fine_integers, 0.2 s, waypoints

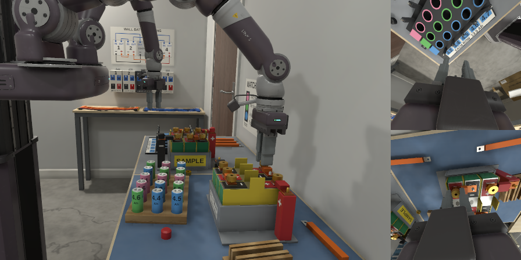R 568 -250 134, -1 0 -100, 2 -100 0, 19. L 301 399 178, 0 0 -100, -85 -52 0, 34. Base. Camera 285 -887 349, 16 96 -21, 99 -15 3
56751,-24992,13373,-31399,-392,103,1942,30118,39888,17810,-27418,15307,-42,3389,0,0,0

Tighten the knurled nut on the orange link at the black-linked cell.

56864,-25028,13401,-30588,7272,74,0,30158,39877,17801,-27424,15310,-21,3389,12,1,-1
